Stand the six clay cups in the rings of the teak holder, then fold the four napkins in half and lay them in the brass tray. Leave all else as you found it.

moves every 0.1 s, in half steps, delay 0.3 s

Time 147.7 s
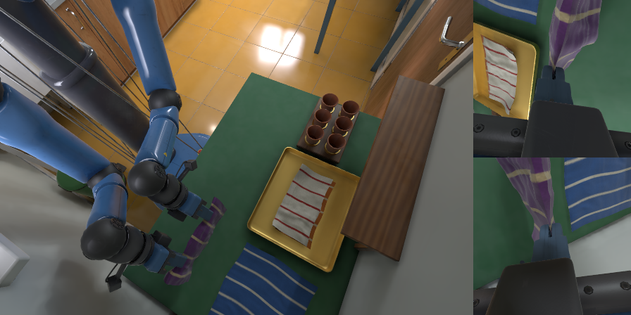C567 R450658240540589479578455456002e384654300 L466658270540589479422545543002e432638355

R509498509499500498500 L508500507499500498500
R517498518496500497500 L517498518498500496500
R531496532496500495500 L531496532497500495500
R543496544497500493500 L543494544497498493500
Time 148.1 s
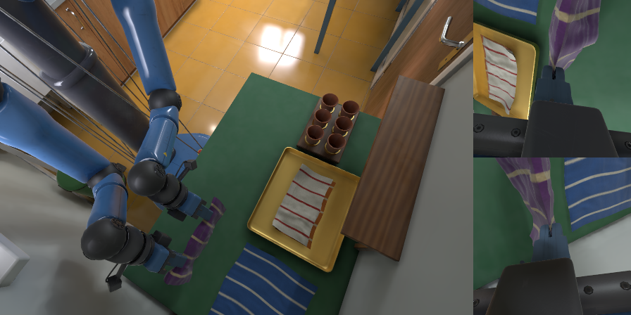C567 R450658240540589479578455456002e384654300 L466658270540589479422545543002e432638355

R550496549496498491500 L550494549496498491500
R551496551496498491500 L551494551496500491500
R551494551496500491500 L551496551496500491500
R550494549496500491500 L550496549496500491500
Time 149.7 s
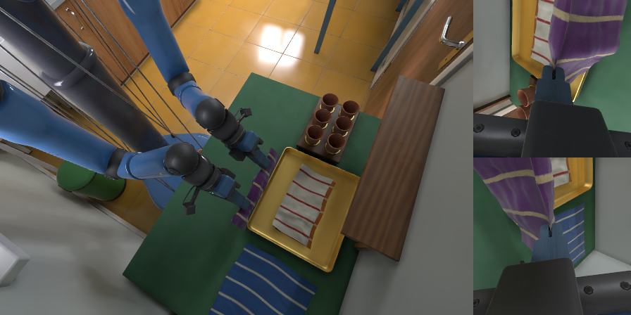C567 R496655277561572467564431466002e392654310 L511654306561572467437569535002e438652384

R572500497492500484500 L572498499492500484500
R569502492492500484500 L570500494492500484500
R567502486492500484500 L565502487491500485500
R561504480491500486500 L561504480491500485500
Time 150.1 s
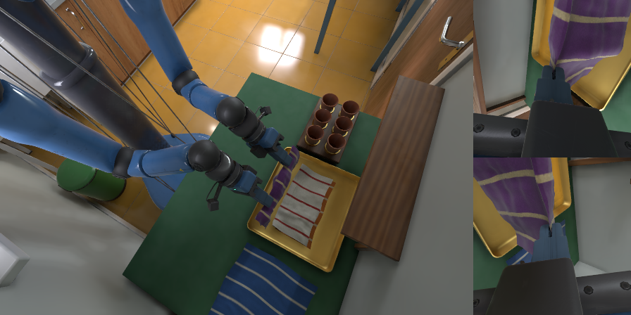C567 R512654278568563463555422470002e399652310 L528654307568563463444577530002e442651385

R557506475491500486500 L557506475491500486500
R555506472493500486500 L555506472493500486500
R552508469493500486500 L551508472493500486500
R545508470494500487500 L547508473492500488500
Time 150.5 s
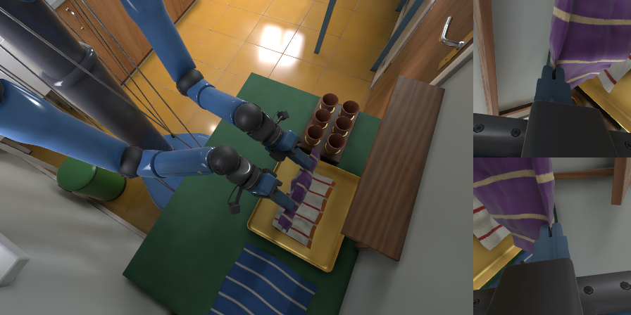C567 R527655275575553459546415475002e406649309 L542655304575552459454585525002e446650384

R539508475494500492500 L540508477494500492500
R533508480497500495500 L533508480497500495500
R529508482497500495500 L529506482497500495500
R529508482497500495500 L528508485497500495500
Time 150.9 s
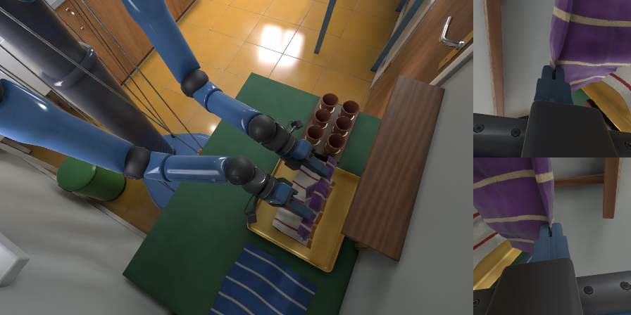C567 R538657269579543457538410480002e413646307 L554657298579543457462590520002e451647380

R529510482 L528510485
R527510483499500498500 L530510484499500498500
R528512485499500498500 L530510484499500498500
R528510485499500498500 L526510485499500498500
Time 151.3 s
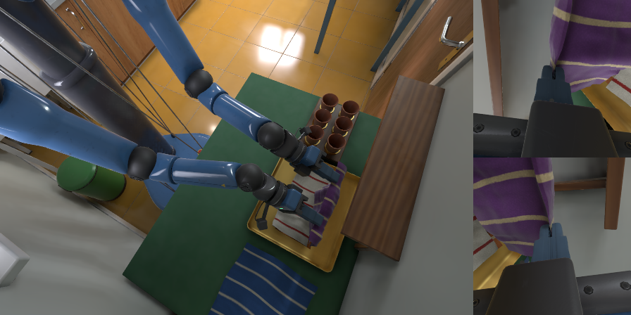C567 R546660264581539456534408481002e420641305 L561659294581539456466592519002e457643375

R521508488499500498500 L521510488499500498500
R514506491 L514506491
R507502497 L507500497
hold
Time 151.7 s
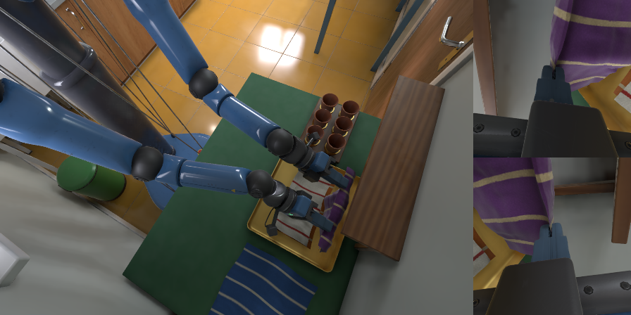C567 R551662261581538456533407482002e425638303 L567661291581538456467593518002e461640372

hold
hold
hold
L500500500
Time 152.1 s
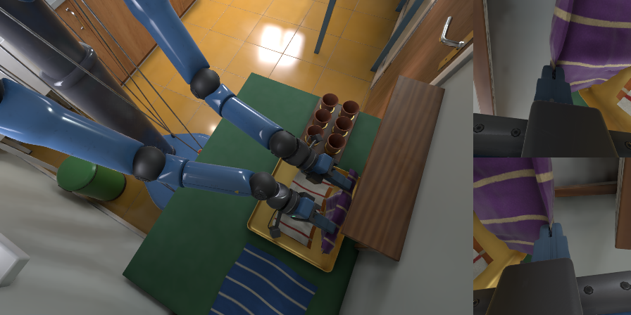C567 R553662260581538456533407482002e427636303 L569662290582538456467593518002e463638371

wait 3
R491504504 L491504504501500502500
R484510508502500504500 L484512508502500504500
R476512511503500505500 L478516510502500504500
R475514512503500505500 L476514511503500505500
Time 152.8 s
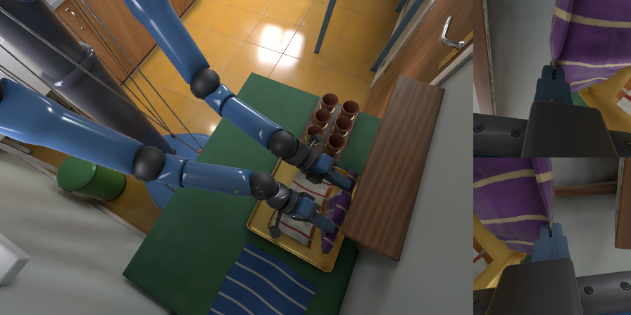C567 R553663260581538456533407482002e426637303 L568662290581538456467593518002e462639371

R476516514503500505500 L476516514503500507500
R476516514503500507500 L476518514503500507500
R476518514503500507500 L476520514503500507500
R476520514503500507500 L475520512503502507500
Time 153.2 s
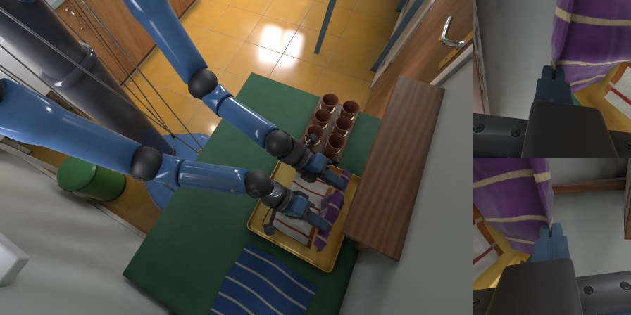C567 R548665262580541456536409481002e423639304 L564665292580541457464591520002e460641373

R476520514504500509500 L476518511504502509500
R476520511505500511500 L477520513506500508500
R476520511507500510500 L477520513507500510500
R477522513507500510500 L476522511505500511500
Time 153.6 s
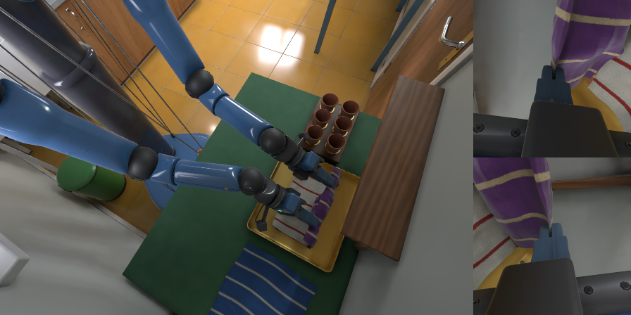C567 R543669265578546458541411478002e418642305 L559670295577547457459588522002e456644376

R477524513505500511500 L477524513505500511500
R479522512506500513500 L477524513508500512500
R479524512508500512500 L477524513508500512500
R476524511508500512500 L479524512506500513500
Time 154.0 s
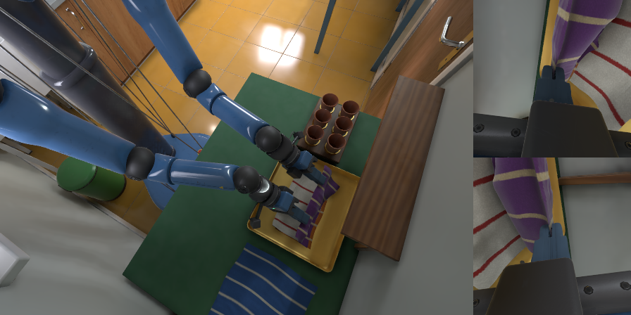C567 R538674268574554460548416474002e415644306 L554674298574554459452584526002e454645378

R476524511506500513500 L479524512507500514500
R478522510506500513500 L477522513508500512500
R477522513506500513500 L476520514507500510500
R476518514505500511500 L476518514505500511500
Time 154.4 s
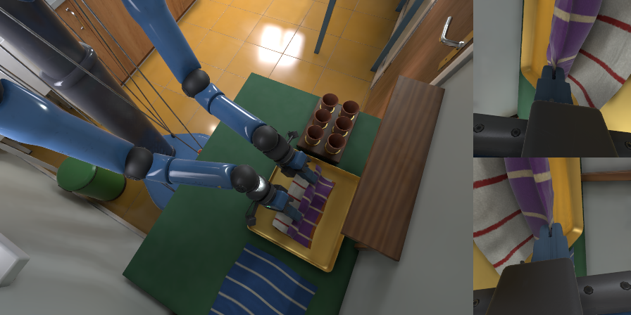C567 R533680271569563463555422470002e414645307 L549680300568563462445578530002e453646379

R474516515504500509500 L476516514505500511500
R474514515506500508500 L474514515504500509500
R477510513 L477510513503500505500
R482506509502500504500 L482506509502500504500
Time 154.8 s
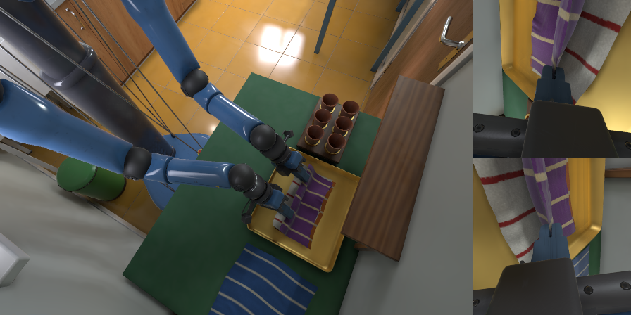C567 R528684273563570466562429467002e412646307 L544685303562570466438571534002e451647380

L491502504
R499500503
hold
hold
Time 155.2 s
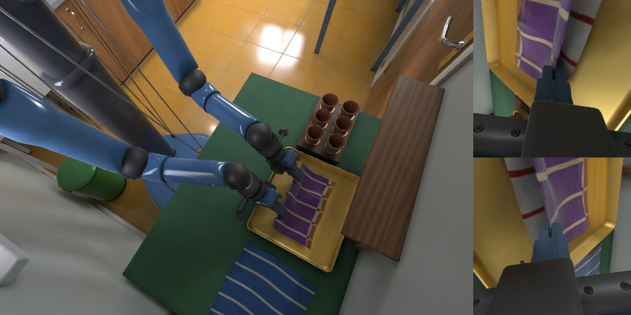C567 R523687276559574468565432465002e409648308 L539687306559574467435567536002e449649382

hold
hold
R499498498500500500516 L500500500500500500516
hold
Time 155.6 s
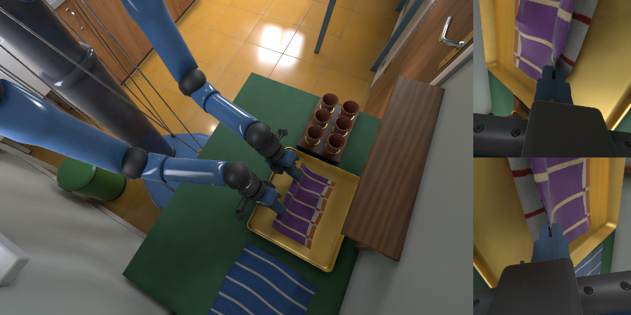C567 R522687276559574468565433465002e409648308 L539687306559574467435567536002e449649382

R500500500
hold
hold
L498498501
hold
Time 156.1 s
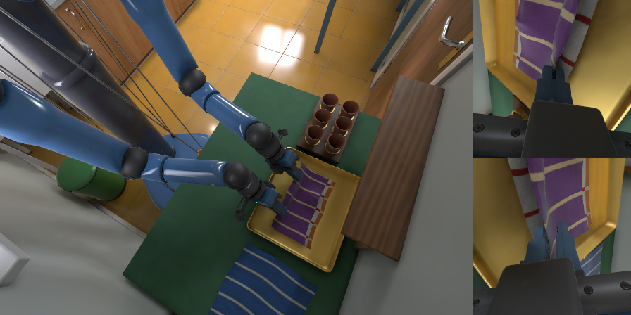C567 R522687276559574468565433465018e409648308 L539687306559574467435567536006e449649382

hold
L500500500
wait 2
R495492503 L495492503
R490486507 L489486505
R486484509 L486484507
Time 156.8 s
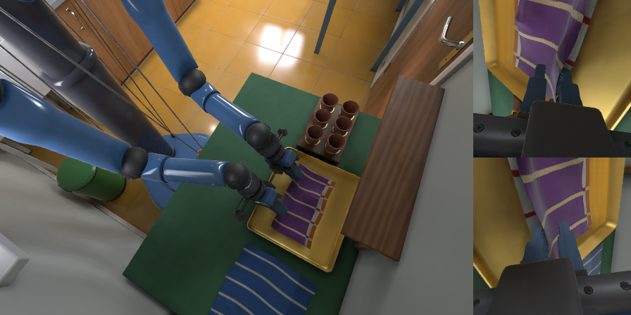C567 R522687276559574468565433465018e409648308 L538687306558574467435567536018e449649382

R484482508 L486482507
R484482508501500502500 L484482508503500501500
R481484507502502504500 L481484507504500503500
R475484507503502507500 L475484507503498507500
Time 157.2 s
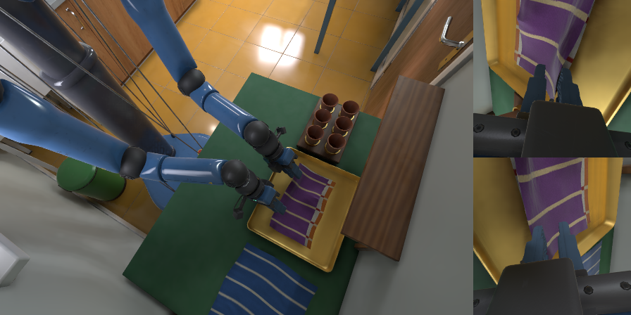C567 R521685277559574468565433465018e407649309 L537685307559574467435567536018e447649384

R464482508507500510500 L466482507505498511500
R458482509509500514500 L459480506509500514500
R456484505509500518500 L455482508509500515500
R462484505508500516500 L461484505507500514500
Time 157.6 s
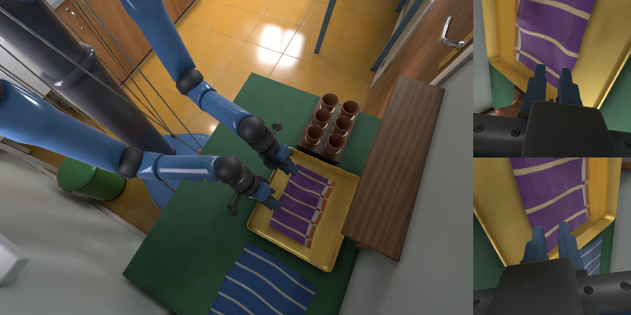C567 R516681279557576468567435464018e405650309 L532681309557576469433564537018e445650385

R469486506508500512500 L469488504506500513500
R478492504506500508500 L479492503506500508500
R486496502503500505500 L486494502504500505500
R492498502 L492498502502500504500
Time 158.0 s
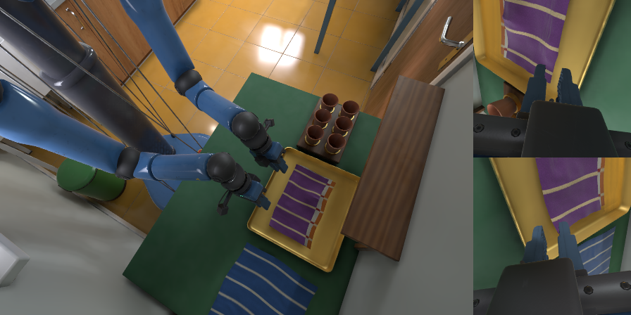C567 R507677280548584474574445460018e403650309 L523677310548584474427555540018e445650384

hold
hold
hold
hold
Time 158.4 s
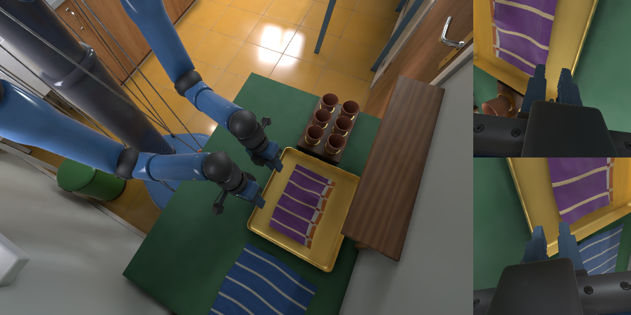C567 R503676281544586476576450459018e403650309 L519676311544587476424550541018e445650383

R499500494503504501540
R497500488503508501540
R491502482505514502540
R489504476508518503540
R487504468510524502540
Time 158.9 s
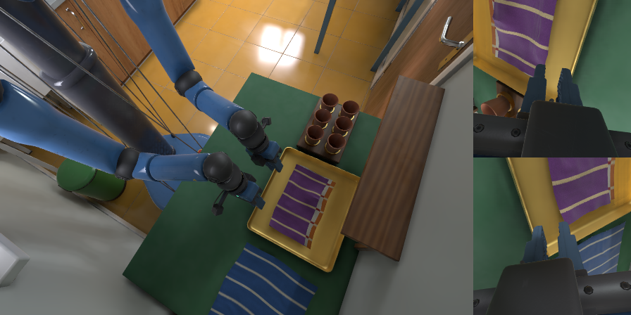C567 R503676280543587476575451457018e403650309 L520676311544587476424550541018e445650383

R485506463512528503540
R484506461512528503536
R483506459512528503500
R484506461512528503500
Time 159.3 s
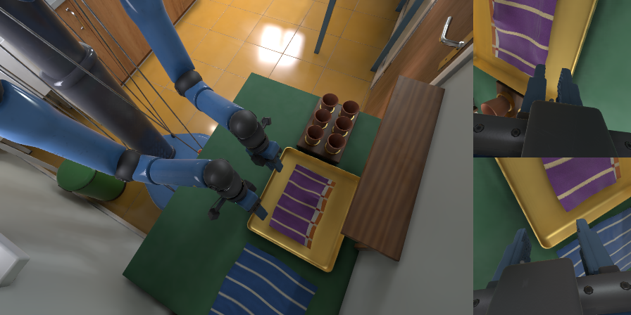C567 R501677274538589475568455442064e404650307 L520676311544587476424550541018e445650383

R482506462512530503500
R482506462512530503500
R484506461512528503500 L500498500
R484506461512528503500
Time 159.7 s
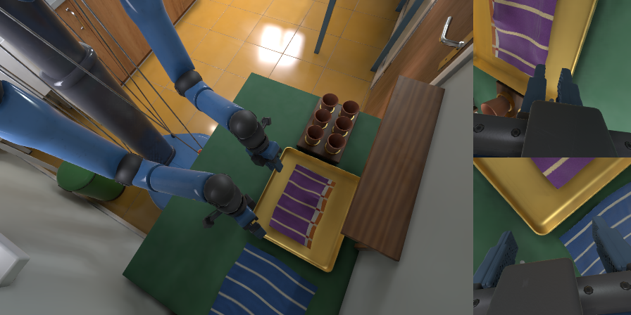C567 R497679266531592477554463425094e406648303 L520676311544587476424550541018e445650383

R484506461512530503500
R484506461512530503500
R484506461512528503500
R485504463512528503500
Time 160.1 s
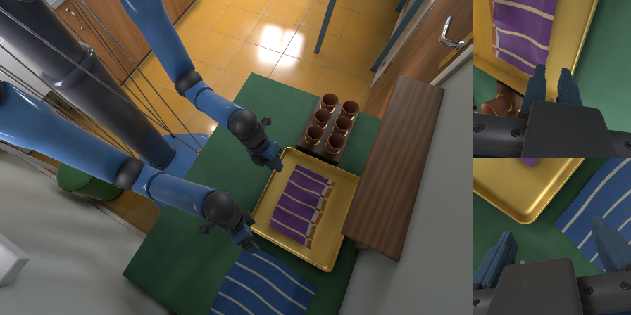C567 R493680257524595480536472411094e408647299 L520676311544587476424550541018e445650383

R485504463512528503500
R482506462512528503500
R484506461512530503500
R485506463512530503500
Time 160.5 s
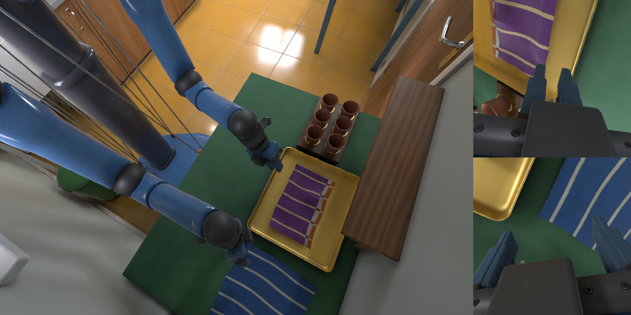C567 R490682248518597485516482403094e411644294 L520676311544587476424550541018e445650383

R485504463512528503500
R486504465512528503500
R486506467511526504500
R488508470509524505500
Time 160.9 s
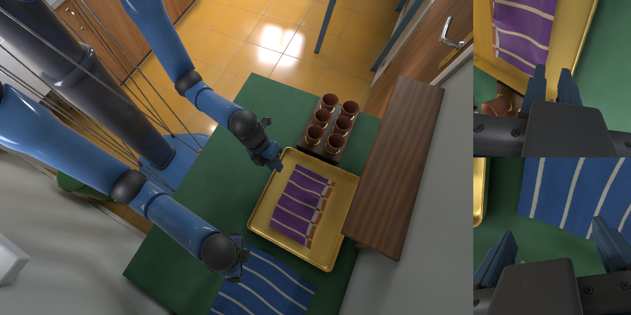C567 R487683240513599491494492400094e413642288 L520676311544587476424550541018e445650383

R491508476506522504500
R492510477504520505500
R494510478503520505500
R494512478503520505500
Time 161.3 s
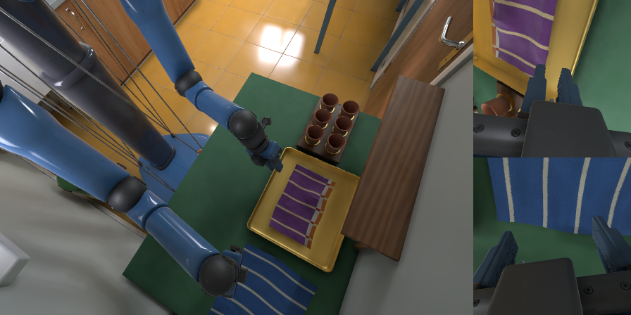C567 R484685233508600497475500403094e415638282 L520676311544587476424550541018e445650383

R494512478503520505500
R493512481501518506500
R494512483501516506500
R496516486502514504500
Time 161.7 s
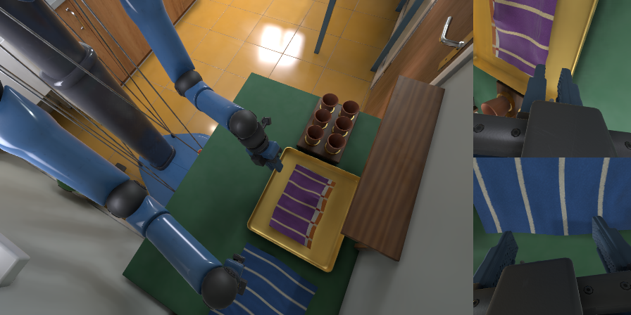C567 R483688228504600499460501408094e417635278 L520676311544587476424550541018e445650383

R498518490502510504500
R497518495501506502500
R499514498
R498508501
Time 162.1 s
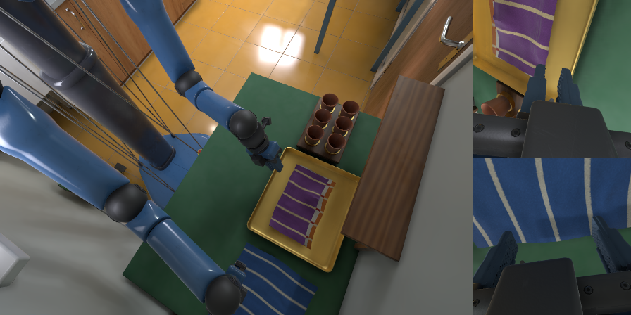C567 R481691224500600500449500414094e419632275 L520676311544587476424550541018e445650383

hold
hold
hold
R500500500
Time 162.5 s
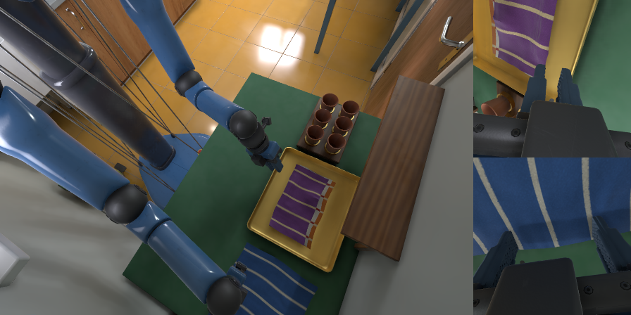C567 R481694224500600500448500415094e420631274 L520676311544587476424550541018e445650383

R500504500
R500504500
R501504502
R501504502
R500506500
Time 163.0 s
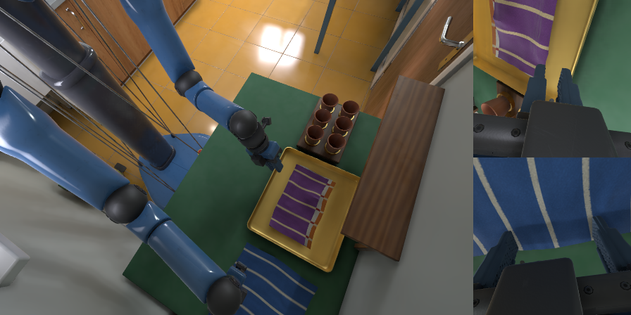C567 R481694224500600500448500415094e420631274 L520676311544587476424550541018e445650383

R500504500
R500504500
R500504500
R500504500
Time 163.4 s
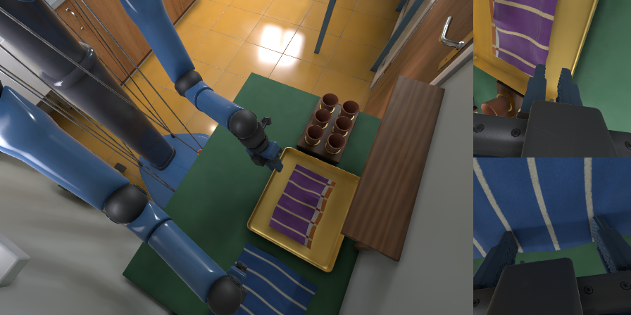C567 R481696224500600500448500415094e420631274 L520676311544587476424550541018e445650383

R498506501
hold
hold
hold
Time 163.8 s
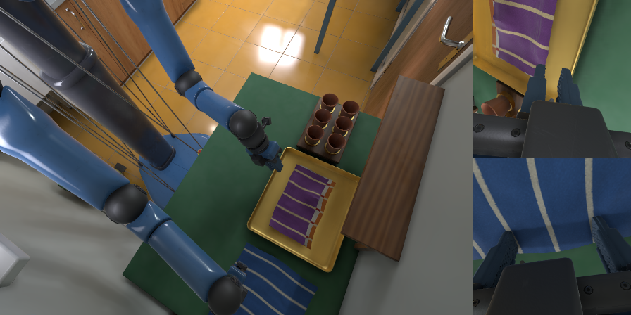C567 R481696224500600500448500415094e420631274 L520676311544587476424550541018e445650383

R495506503
R488506508
R480506514
R475506516
R473506517
R473506517501498502500
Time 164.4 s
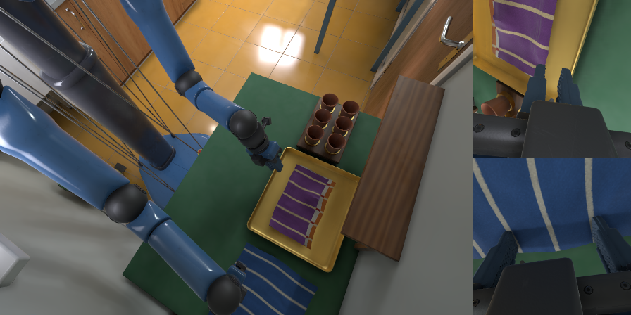C567 R481696224500600500448500415094e419632275 L520676311544587476424550541018e445650383

R473506517
R473508517
R471508518
R472508520
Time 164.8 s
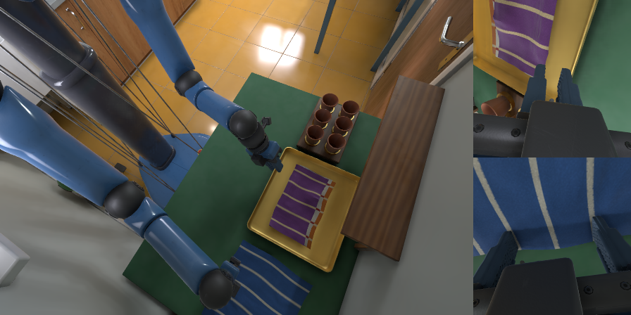C567 R476696227500600500448500414094e414637278 L520676311544587476424550541018e445650383

R474508519501498502500
R476508516
R483508510
hold
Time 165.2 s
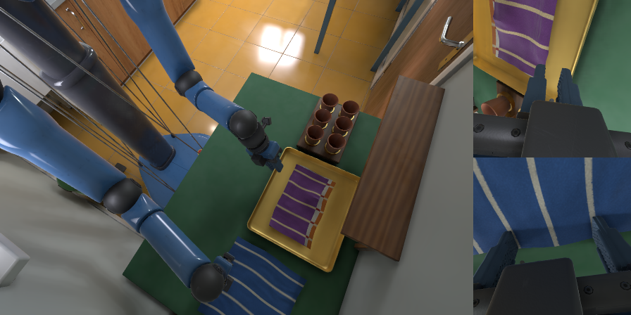C567 R471696231501600500448500414094e410641282 L520676311544587476424550541018e445650383

hold
hold
R490508507
R483506510
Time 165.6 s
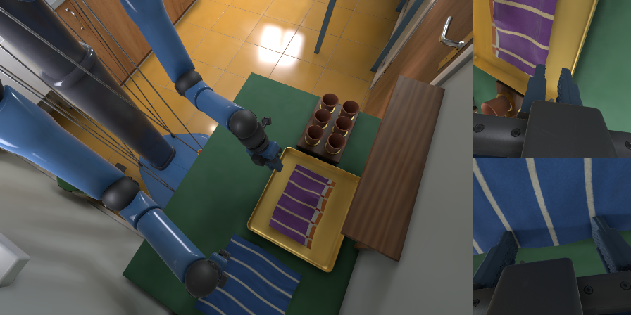C567 R469696232501600499449500414094e407643284 L520676311544587476424550541018e445650383

R478508515
R476508516
R475508516
R473508517
R474508519502498504500
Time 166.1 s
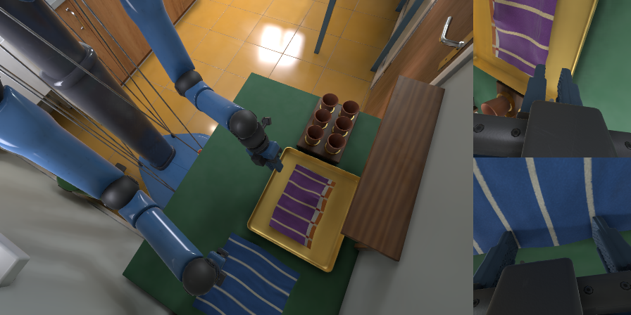C567 R467696233501600499449500414094e405644285 L520676311544587476424550541018e445650383

R474508519
R473508517
R473508517
R473508517
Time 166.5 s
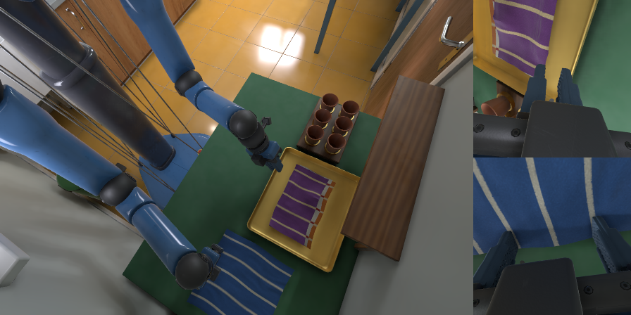C567 R462696236500600500449500414094e402647288 L520676311544587476424550541018e445650383

R473506517
R475508516
R478508515
R483508510
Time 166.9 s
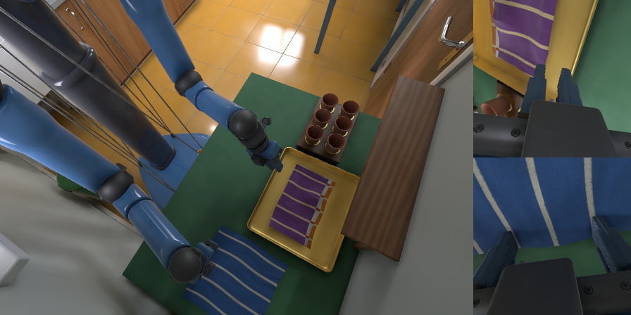C567 R458696239500600500450500414094e398649291 L520676311544587476424550541018e445650383

hold
hold
hold
R490508507
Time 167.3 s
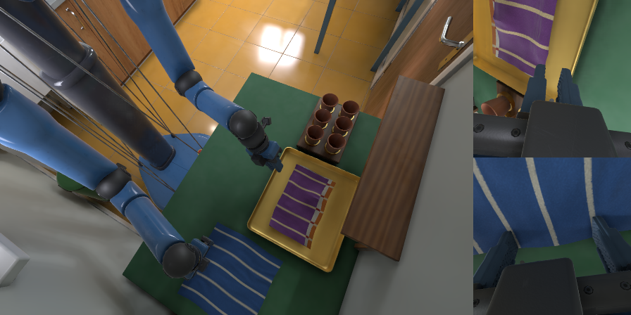C567 R454696242500600500450500414094e395651294 L520676311544587476424550541018e445650383

R481508511
R473506517503498501500
R468506522
R466508522
R466506522502500504500
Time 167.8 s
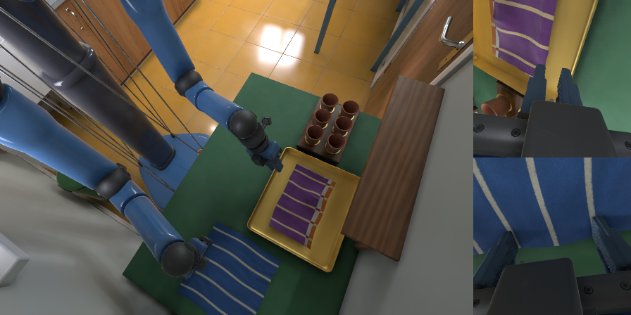C567 R452696243500600500450500413094e392652295 L520676311544587476424550541018e445650383

R466506522
R466506522
R466506522
R466506522501498502500
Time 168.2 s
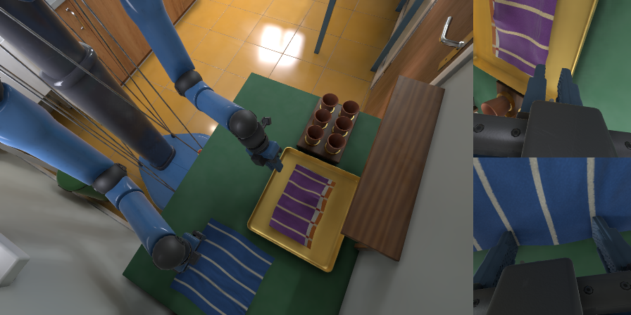C567 R447696246500600500451500413094e389653299 L520676311544587476424550541018e445650383

R466506522
R465506523
R466506521
R466506521
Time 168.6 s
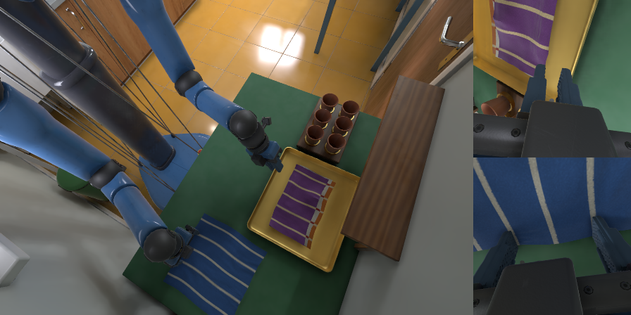C567 R441696250500600500451500413094e383655303 L520676311544587476424550541018e445650383

R466506522
R466506522503498501500
R466506522
R466506522
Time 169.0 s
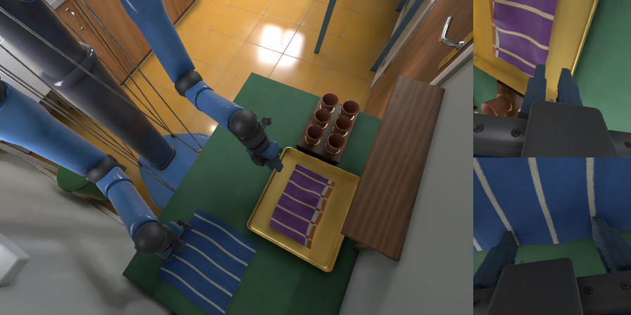C567 R434696254500600500451500413094e378656308 L520676311544587476424550541018e445650383

R466506522
R466506522
R466506522504500503500
R466506522
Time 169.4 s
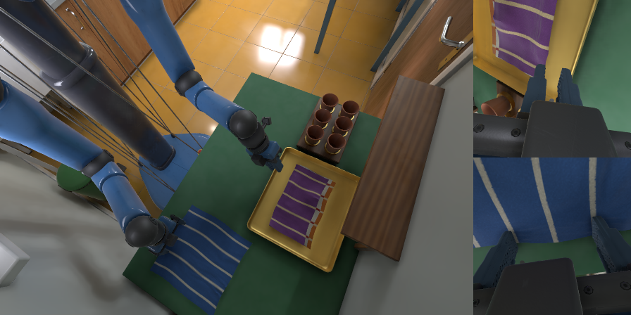C567 R428696259500600500452500412094e373656313 L520676311544587476424550541018e445650383

R470506521
R475506516
R482506513
R490506507
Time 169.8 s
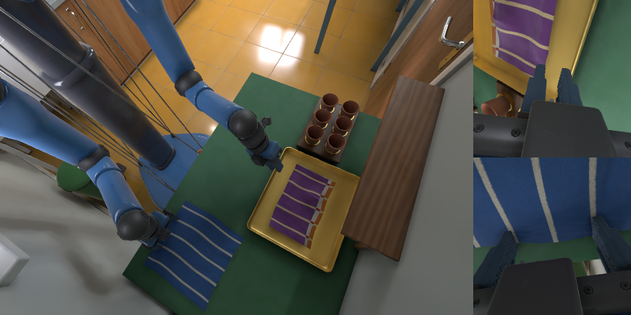C567 R422696263500600500452500412094e368656318 L520676311544587476424550541018e445650383

hold
hold
R495496504 L489500496501500502500
R495486503503498501500 L477500493503500505500
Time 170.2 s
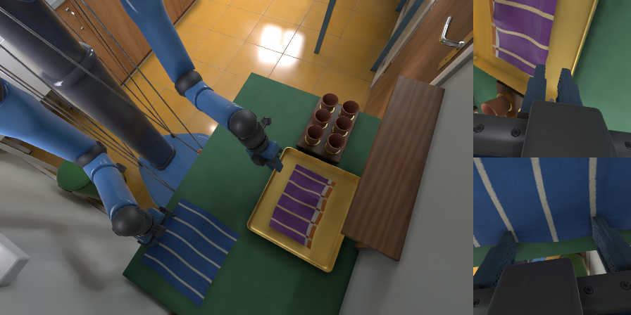C567 R419696265500600500452500412094e365656320 L520676311544587476424550541018e445650383

R499482498500494500500 L466502489503500507500
R506484493499490498500 L462504485503500507500
R509488487498484496500 L450508479504500509500
R511492481499478494500 L442512475504500509500
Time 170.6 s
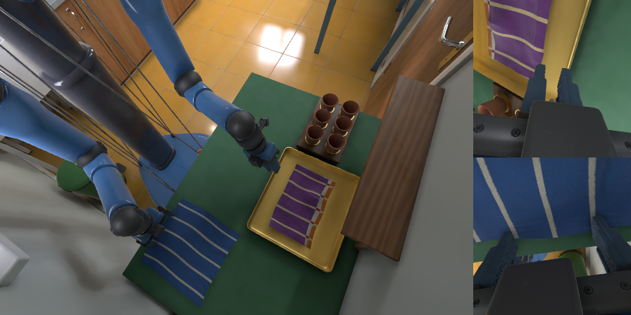C567 R418694265499600501453501411094e365656320 L516676310542588477423547542018e445650382

R511494481499476494500 L439514474505500511500
R510494484497476495500 L444512475507500510500
R509496487498480496500 L455508479505500506500
R508496489498486496500 L465506486503500505500
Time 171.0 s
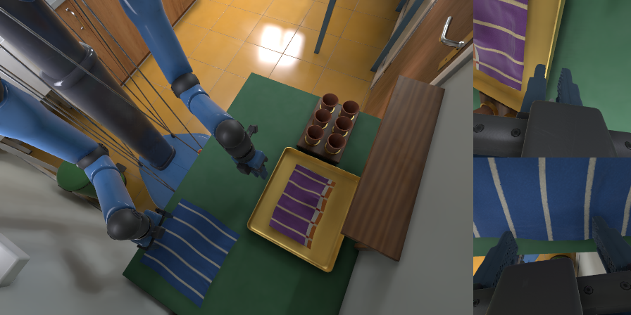C567 R421692262503600500466501406094e367656318 L505678305536591480420541543018e442650380

R506496493498490496500 L475504490501500506500
R503498496499492498500 L483502492
R501500497 L491502495501500502500
hold
